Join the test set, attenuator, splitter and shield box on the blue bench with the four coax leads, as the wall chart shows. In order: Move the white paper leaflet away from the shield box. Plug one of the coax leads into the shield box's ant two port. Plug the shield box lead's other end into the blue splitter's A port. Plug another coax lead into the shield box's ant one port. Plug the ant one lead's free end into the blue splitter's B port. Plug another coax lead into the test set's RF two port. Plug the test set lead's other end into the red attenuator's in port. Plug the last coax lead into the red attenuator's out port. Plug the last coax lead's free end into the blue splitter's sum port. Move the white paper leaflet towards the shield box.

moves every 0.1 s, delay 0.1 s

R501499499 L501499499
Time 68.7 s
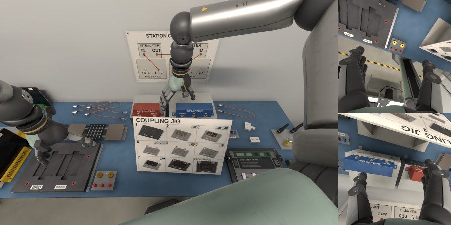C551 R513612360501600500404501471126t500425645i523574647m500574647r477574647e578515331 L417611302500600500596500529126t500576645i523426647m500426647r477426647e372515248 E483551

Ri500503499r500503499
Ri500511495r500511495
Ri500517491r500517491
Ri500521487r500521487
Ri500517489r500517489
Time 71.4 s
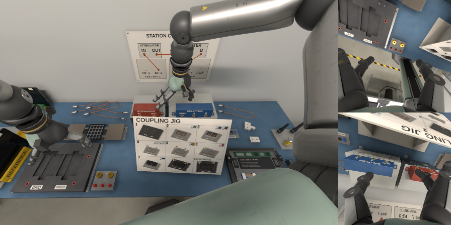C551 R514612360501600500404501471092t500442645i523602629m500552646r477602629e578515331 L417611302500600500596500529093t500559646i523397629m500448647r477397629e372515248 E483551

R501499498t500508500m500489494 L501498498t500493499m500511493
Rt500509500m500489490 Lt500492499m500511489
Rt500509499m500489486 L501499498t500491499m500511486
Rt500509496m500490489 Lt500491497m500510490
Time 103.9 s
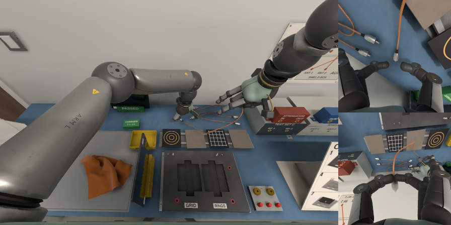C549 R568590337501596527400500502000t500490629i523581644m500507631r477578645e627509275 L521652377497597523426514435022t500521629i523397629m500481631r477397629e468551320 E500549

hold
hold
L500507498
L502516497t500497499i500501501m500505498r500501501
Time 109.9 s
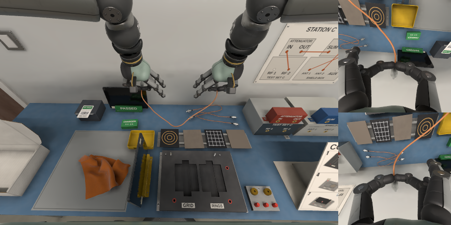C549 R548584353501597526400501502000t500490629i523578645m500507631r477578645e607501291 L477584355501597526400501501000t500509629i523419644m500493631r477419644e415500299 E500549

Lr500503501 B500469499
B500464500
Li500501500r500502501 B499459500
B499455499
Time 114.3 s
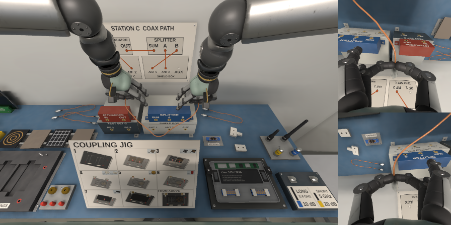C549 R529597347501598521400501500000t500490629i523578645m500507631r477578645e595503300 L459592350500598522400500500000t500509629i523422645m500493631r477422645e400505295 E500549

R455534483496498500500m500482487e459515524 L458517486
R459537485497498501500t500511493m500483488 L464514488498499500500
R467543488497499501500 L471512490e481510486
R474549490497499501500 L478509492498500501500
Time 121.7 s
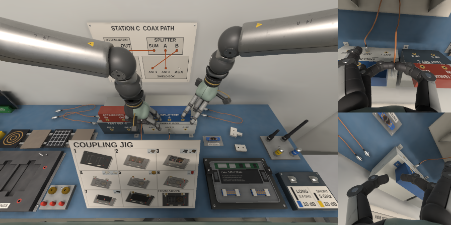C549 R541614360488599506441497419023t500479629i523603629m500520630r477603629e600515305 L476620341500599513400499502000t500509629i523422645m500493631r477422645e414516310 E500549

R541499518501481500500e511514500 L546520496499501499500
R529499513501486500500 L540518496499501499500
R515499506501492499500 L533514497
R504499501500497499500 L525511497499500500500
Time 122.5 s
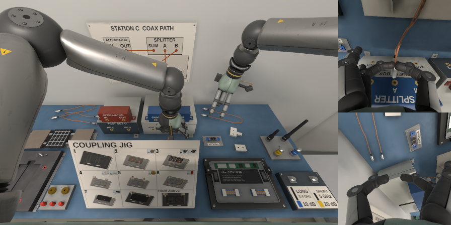C549 R561614369486599501469497405023t500479629i523603629m500520630r477603629e606520304 L504632339500599510400500503000t500509629i523422645m500493631r477422645e439526319 E500549

hold
hold
hold
R498499499 L497499499
R497498498
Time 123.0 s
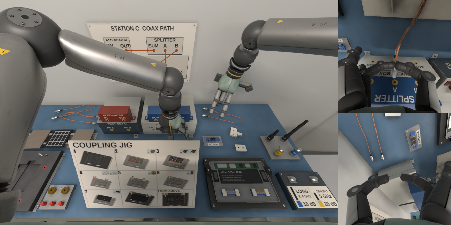C549 R561614369486599501469497405023t500479629i523603629m500520630r477603629e606520304 L504632339500599511400500503000t500509629i523422645m500493631r477422645e439526319 E500549

L497499499
hold
hold
hold
L499499504497500500500
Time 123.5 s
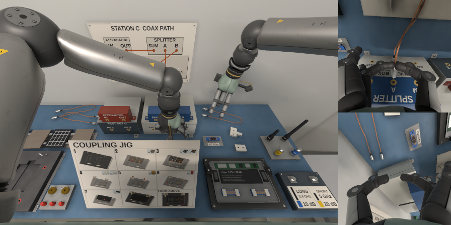C549 R560614369486599501469497405023t500479629i523603629m500520630r477603629e606520304 L503632339500599511400500503000t500509629i523422645m500493631r477422645e439526319 E500549

L498499508494500500500
L498499511494500500500
L498499511496500500500
R499499499 L499499509498500500500
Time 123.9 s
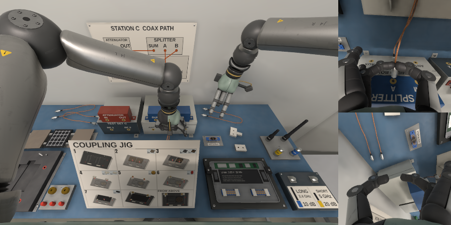C549 R560614369486599501469497405023t500479629i523603629m500520630r477603629e606520304 L503632342500600504400500503000t500509629i523422645m500493631r477422645e439527320 E500549

L500499507
hold
L499498503t500487491m500520485
Lt500485490m500523483
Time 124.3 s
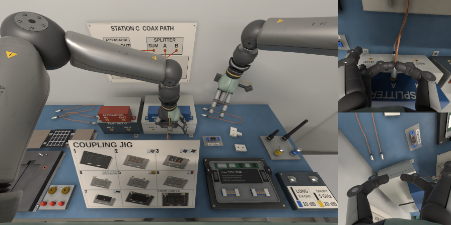C549 R560614369486599502469497405023t500479629i523603629m500520630r477603629e606520304 L503632345500600502400500503000t500509629i523422645m500493631r477422645e440527320 E500549

Lt500483488m500525479
Lt500481485m500529474
L499497503t500479482m500532470
L500495504502499500500
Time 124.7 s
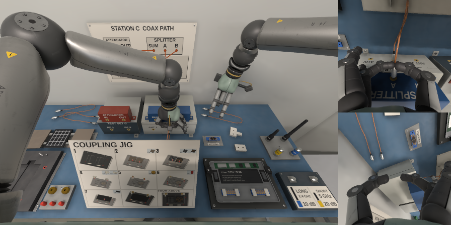C549 R560614369486599501469497405023t500479629i523603629m500520630r477603629e606520304 L503632345500600502400500503000t500509629i523422645m500493631r477422645e440527320 E500549

L500494505
L501493507502499499500
L501493509e502494498
L500494510e503496499
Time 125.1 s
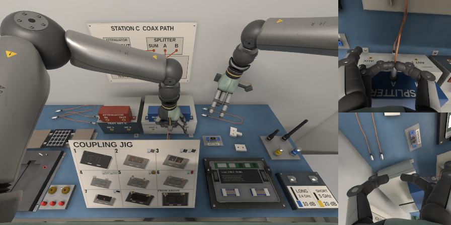C549 R560614369486599501469497405023t500479629i523603629m500520630r477603629e606520305 L503631346500600502400500502000t500509629i523422645m500493632r477422645e440527320 E500549

L500495510e503499500
L500495510e502499500
L499495510
hold
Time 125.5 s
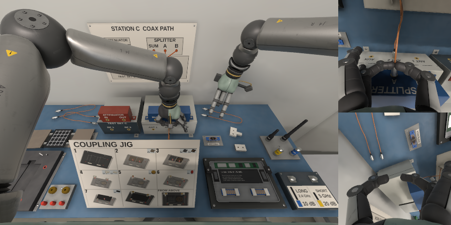C548 R560614369486599502469497405023t500479629i523603629m500520630r477603629e606520305 L504631347500600502400500502000t500509630i523422645m500493632r477422645e441526320 E500549

hold
L499496506
L499497503
L499498500
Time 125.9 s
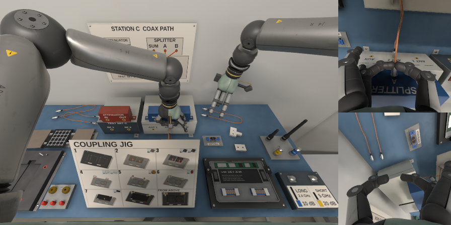C548 R560614370486599501469497405023t500479629i523603629m500520630r477603629e606520305 L504631347500600502400500502000t500509630i523422645m500493632r477422645e441527320 E500549

L499498497
L499498497
L500498497
hold
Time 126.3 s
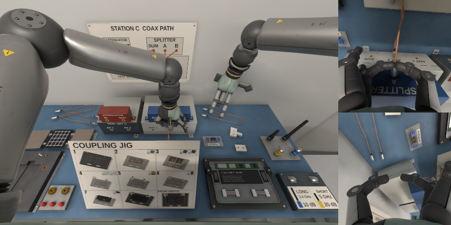C549 R560614369486599501469497405023t500479629i523603629m500520630r477603629e606520304 L503631346501600503400500502000t500509630i523422645m500493632r477422645e440526319 E500549

hold
R499517506 Lt500478482
R499536513e490529518 L500499497t500485488i500494497m500524479r500493497
R500549518e487538521 Lt500500497i500486493m500505493r500484491
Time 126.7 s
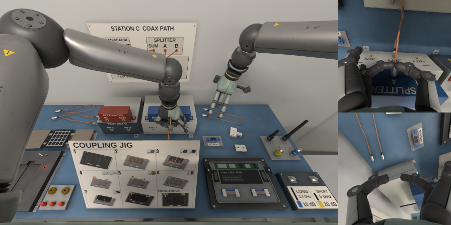C549 R560619371486599501469497405023t500479629i523603629m500520630r477603629e606522305 L504631346501600503400500502000t500509630i523422645m500493632r477422645e440526320 E500549

R500551520 L500499496t500510499i500482489m500490498r500484491
R500549519 L499497495t500512500i500486491m500487499r500487491
R499545517 L499494495t500513501i500488491m500486501r500487490
R499538514 L499480494501500500500t500507500i500491493m500493501
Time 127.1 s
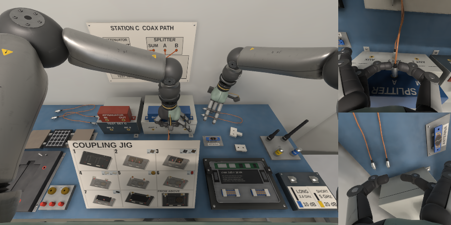C549 R560643381486599501469496405023t500479629i523603629m500520630r477603629e597540315 L504630345501600504400501502019t500519629i523403634m500482630r477404634e440525319 E500549

R499528511e486527510 L498466493t500502500i500494496m500498501r500494495
R499514505e493518506 L495464495502500500500m500501500
L490471497503500500500
L475478501504500500500
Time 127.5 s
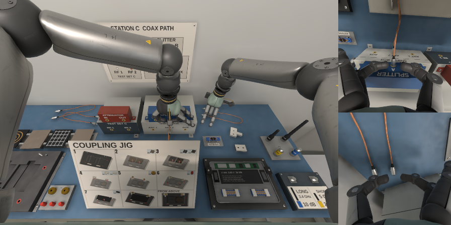C549 R560652384486599501469496405023t500479629i523603629m500520630r477603629e593547317 L502618343501600506400501502023t500521629i523398630m500480631r477398629e437519316 E500549

L458483506504500500500i500499499e465488488
L446488508505500500500i500498498e456490485
L441491508505499500500e452495483
L441493508505499500500e451499481
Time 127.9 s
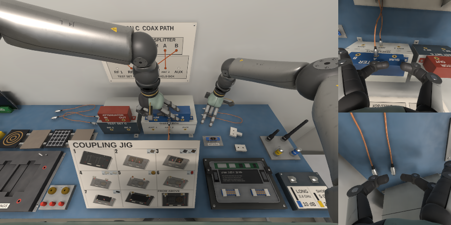C549 R560651384486599501469497405023t500479629i523603629m500520630r477603629e594547317 L484612346501599513400500502022t500521629i523399631m500481630r477398629e422513311 E500549

L440493509506500500500e452501477
R500499499 L441492509506500500500e453502474
L441492509506499500500e455506473
L441493509506499501500e458508472
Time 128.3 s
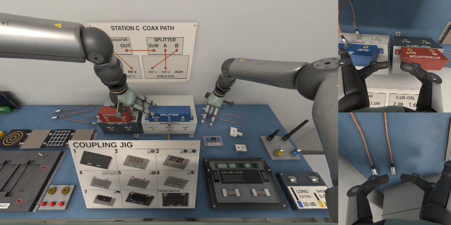C549 R560651384486599501469497405023t500479629i523603629m500520630r477603629e594547317 L458608351501598522400501501022t500521629i523399631m500481630r477398629e400513301 E500549

L441494509506500501500e461510470
L441493509506500500500e463512468
L441492509506500500500e467514468
L445493508505499501500
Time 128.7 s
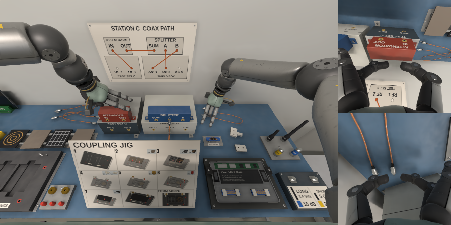C549 R560651384486599501469497405023t500479629i523603629m500520630r477603629e594547317 L432606356501595530400501501022t500521629i523399631m500481630r477398629e382517286 E500549

L451494507505499501500
L459494507505500500500e481519480
L469495505503500500500e486517486
L484497502
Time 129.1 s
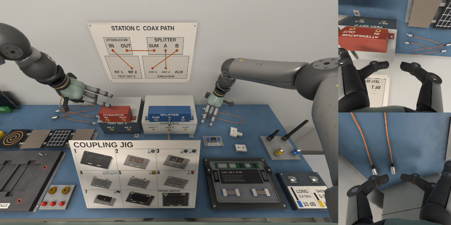C549 R560651384486599501469497405023t500479629i523603629m500520630r477603629e594547318 L411603360501593537400501501022t500521629i523399631m500481630r477398629e369527272 E500549

L496498500501499501500
hold
hold
hold
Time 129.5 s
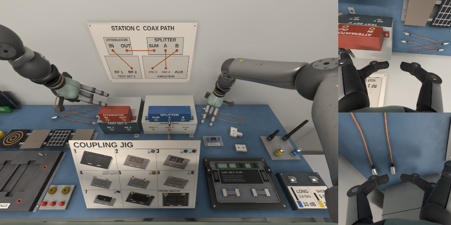C549 R560651384486599501469497405023t500479629i523603629m500520630r477603629e594547317 L409603360500593537400500500022t500521629i523399631m500481630r477398629e369527272 E500549

hold
R501499499
R502499499 L502499499
hold
hold
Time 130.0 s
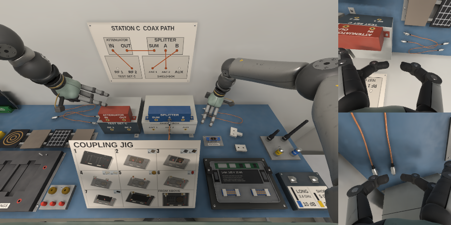C549 R561651384486599501469497405023t500479629i523603629m500520630r477603629e594547317 L410603360500593537400500500022t500521629i523399631m500481630r477398629e369527272 E500549

hold
R501509499501499500500t500502500m500499500
R501518499501498500500m500498500
R501523499500497500500t500506498i500497503m500493497r500498502
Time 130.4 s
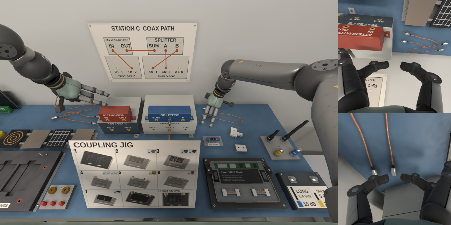C549 R561655384486599502470498405021t500480629i523603629m500519630r477603629e594550318 L410603360500593537400500500022t500521629i523399631m500481630r477398629e369527272 E500549

R501521500t500501500i500500501m500498500r500500499
R501516500500499500500t500503499i500498502m500495498r500499501
R501511499t500499501i500501499m500502502r500501499 L501498498
R500505498r500503497
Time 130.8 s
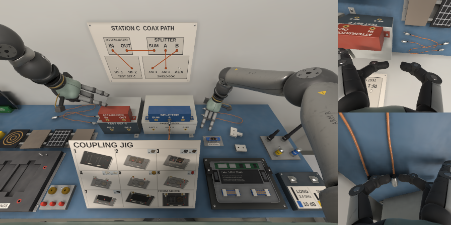C549 R561663384486599501472497404014t500483628i523601631m500515629r477600631e591555319 L410603360500593537400500500022t500521629i523399631m500481630r477398629e369527272 E500549

Rr500502498
Rr500503498
R500501499t500498501i500502498r500503497
Rr500502498
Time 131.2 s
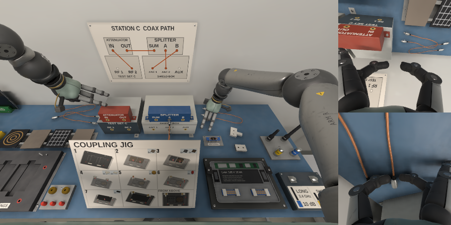C549 R561663385486599501472497404016t500482628i523601630m500517630r477601630e591555319 L410603360500593537400500500022t500521629i523399631m500481630r477398629e369527272 E500549

Rt500501501m500499500
Rt500504501i500501499m500495500
hold
Rt500504501
Rm500495500
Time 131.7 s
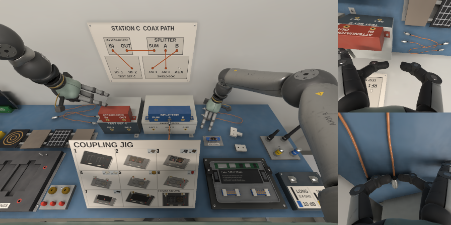C549 R561663385486599501472497404011t500485628i523601630m500513630r477603629e591555319 L410603360500593537400500500022t500521629i523399631m500481630r477398629e369527272 E500549

R500501498t500503500m500495500
Rt500498500m500499500
Rt500506496i500499500m500489493r500497503
Rt500514490i500497503m500478482r500494505
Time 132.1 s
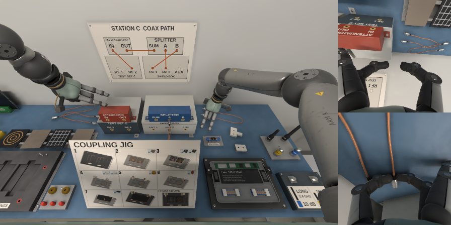C549 R561663385486599501472497404006t500486628i523601630m500510630r477603629e591555319 L410603360500593537400500500022t500521629i523399631m500481630r477398629e369527272 E500549

Rt500520486i500494505m500472475r500494505
Rt500519487i500492507m500473477r500494505
Rm500473478r500494505
Rt500518488r500494505
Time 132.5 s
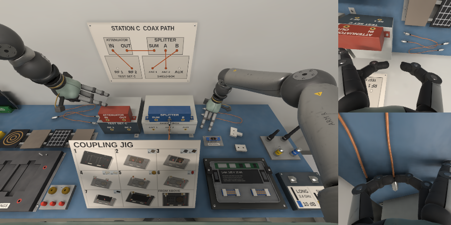C549 R561663384486599500472496404000t500490626i523600632m500507628r477596634e590555319 L410603360500593537400500500022t500521629i523399631m500481630r477398629e369527272 E500549

Rt500516490i500490507m500474480r500493505
Rt500515491m500476483r500496503
R501497500t500513492i500493506m500478485r500499501
R501480501t500511493i500495504m500481487
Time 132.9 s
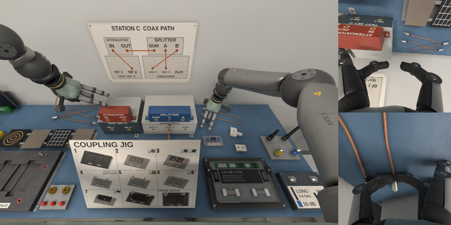C549 R561663384486599499472495404000t500490627i523597634m500506629r477591639e590555320 L410603360500593537400500500022t500521629i523399631m500481630r477398629e369527272 E500549

R501461501t500510495i500497502m500484490r500502498
R500445499t500508496i500502498m500487493r500503498
R501438497501500500500t500506497i500504497m500491495r500504497
R501435497501501500500m500489494
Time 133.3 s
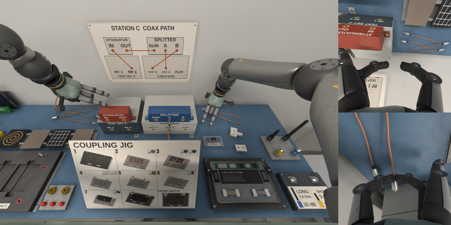C549 R561645384486599501472497404000t500490629i523589640m500507630r477590639e595542316 L410603359500593537400500500022t500521629i523399631m500481630r477398629e369527272 E500549

R503438495500503501500t500507496m500488493e506466491
R507439491500508502500t500508495m500488492e513467486
R511441486501514502500m500487492e522471480
R518445478502522503500t500509495m500486491e534477472
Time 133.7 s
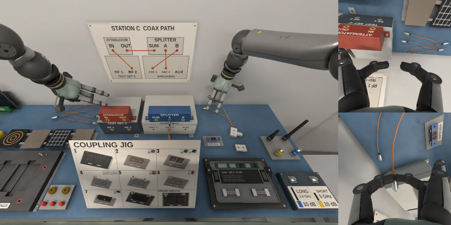C549 R562621383485599503466498406000t500490629i523591638m500507631r477592638e600530312 L410603360500593537400500500022t500521629i523399631m500481630r477398629e369527272 E500549

R523448471503528504500t500509494
R526451469504532505500t500510494m500485490e543487460
R527452468504533505500m500484489e537485457
R526452468504533504500t500511493e529480455
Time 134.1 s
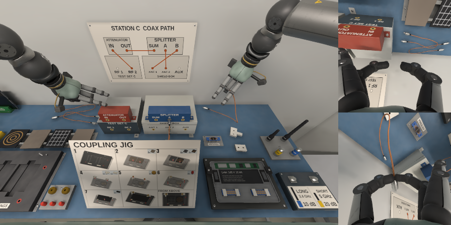C549 R571598373483597515433500426000t500490629i523592638m500507631r477592638e618522296 L410603360500593537400500500022t500521629i523399631m500481630r477398629e369527272 E500549

R525453468504533503500m500483488e521478457
R521457472504530502500m500482487e514481463
R518464476504526501500t500512492m500481487e508484471
R515473482503519501500m500481486e504486478
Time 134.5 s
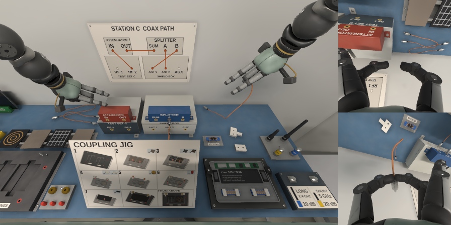C549 R583576359491595531405500470000t500490629i523592638m500507630r477592638e630512274 L410603360500593537400500500022t500521629i523399631m500481630r477398629e369527273 E500549

R513481488502513500500e501490486
R513485492501510500500t500513491m500479485r500502499
R514485495501508500500t500512492i500500499m500480486r500500499
R516485497501506500500t500510493i500499501m500483489r500498501
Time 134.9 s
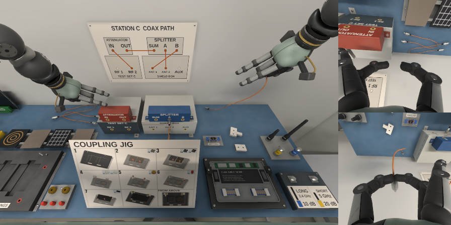C549 R588569355496594535401500488000t500490629i523592638m500507630r477592638e631510269 L410603360500593537400500500022t500521629i523399631m500481630r477398629e369527273 E500549

R519485498502506500500i500498501r500496503
R520487499502505500500r500493504
R521488501501503500500r500494504
R522488503501502500500r500497501e500496496
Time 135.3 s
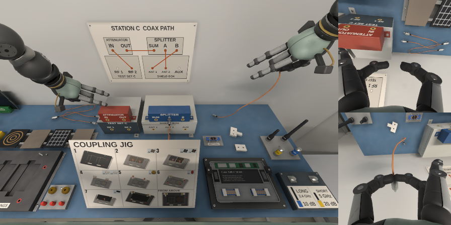C549 R596563354499593538400500497000t500490629i523587642m500506631r477589640e633510265 L410603360500593537400500500022t500521629i523399631m500481630r477398629e369527273 E500549

R522489505r500497501e499495495
R521490505501501499500e499496497
R521491505501501499500i500504497r500495502e499498499
R521491506r500495503e499498500
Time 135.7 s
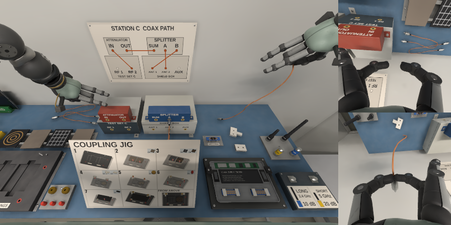C549 R605559357500592539400500499000t500490629i523584643m500506631r477583643e633509263 L410603360500593537400500500022t500521629i523399631m500481630r477398629e369527273 E500549

R517493506501500500500e498499501
R501500503e498499503
R481508500499500500500e496498507
R462516496498500500500e494497510
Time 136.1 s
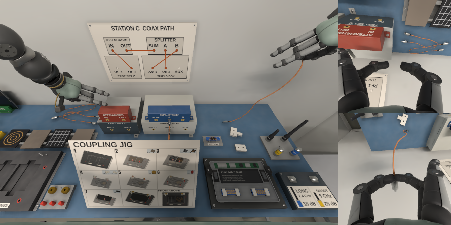C549 R611557359500592540400500500000t500490629i523584643m500506631r477579645e633509263 L409603360500593537400500500022t500521629i523399631m500481630r477398629e369527273 E500549

R450521492498499500500r500501499e492496513
R445523489497499500500t500512492m500482487e489494516
R443523489497500500500t500514490m500479484e486492520
R444524489497500500500t500516489m500476481r500499500e482492523
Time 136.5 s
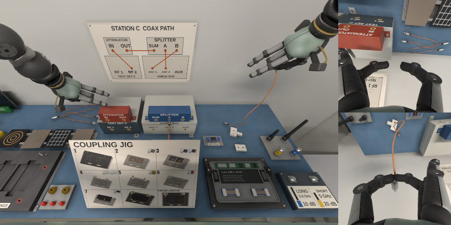C549 R589567356500593536400501499000t500490629i523584643m500507631r477579645e628506270 L410603360500593537400500500022t500521629i523399631m500481630r477398629e369527273 E500549

R444524489497499500500t500518487m500474478e479491525
R444524489497499501500t500519485m500471474e475492527
R443524489497499501500t500521483m500469471e472492529
R444524489497500501500e468493531
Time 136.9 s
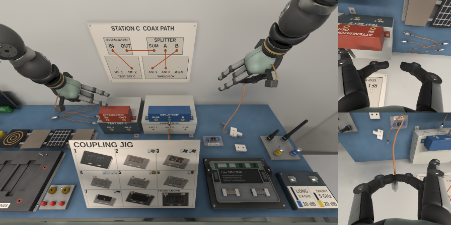C549 R564577352501595532400501499000t500491629i523584643m500507631r477578645e617502282 L410603360500593537400500500022t500521629i523399631m500481630r477398629e369527273 E500549

R445524490497500501500e465495532
R444524490497499501500e461498532
R444524489497499500500e457500532
R445523489497499500500e455502531
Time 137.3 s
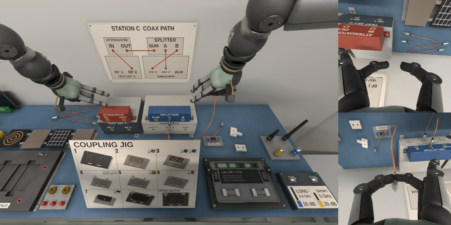C549 R543587348500596528400501498000t500491629i523584643m500507631r477578645e605500292 L410603360500593537400500500022t500521629i523399631m500481630r477398629e369527273 E500549

R445524489497500501500t500520484i500505497m500470473r500499500e453505529
R447523490497500501500t500517488i500503498m500473479r500497501e453508526
R449522490497499501500t500514491i500502499m500478484r500495502e453510522
R454520491498499501500t500510493m500482488
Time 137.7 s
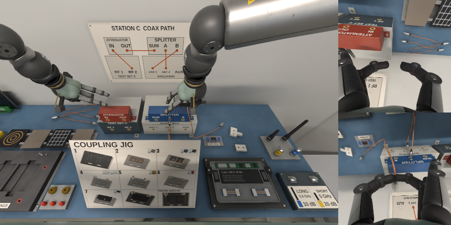C549 R519598344500597523400501498000t500491629i523585643m500507631r477576645e585502304 L410603360500593537400500500022t500521629i523399631m500481630r477398629e369527272 E500549

R458519491498500500500i500503498r500500501
R460520492498500500500r500502499
R459525492498499501500
R461534493497499501500
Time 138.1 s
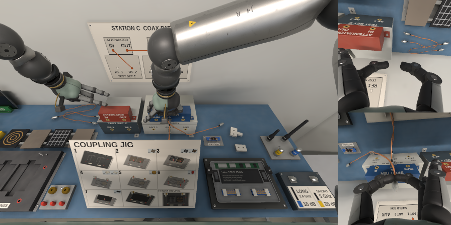C549 R499607340501598520400501497000t500491629i523585642m500507631r477575646e565507311 L410603360500593537400500500022t500521629i523399631m500481630r477398629e369527272 E500549

R466545493497500500500i500504498r500502499
R477553495497500500500t500512491m500481486
R487558497497499501500t500514490m500478483
R496556499498499501500t500516488m500475480r500501500
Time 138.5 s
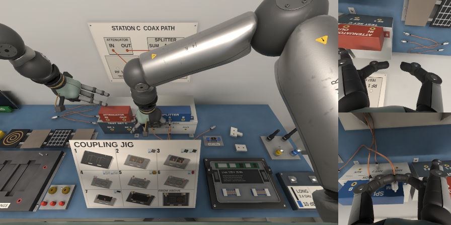C549 R484626338501599515400501497000t500491629i523587641m500507631r477576645e550520317 L410603360500593537400500500022t500521629i523399631m500481630r477398629e370527272 E500549

R501553499498500501500t500518486i500499500m500472477
R502544499498500501500t500520484m500470473e491530505
R501533499t500521482i500498501m500468470
R501517499500500500500i500496502
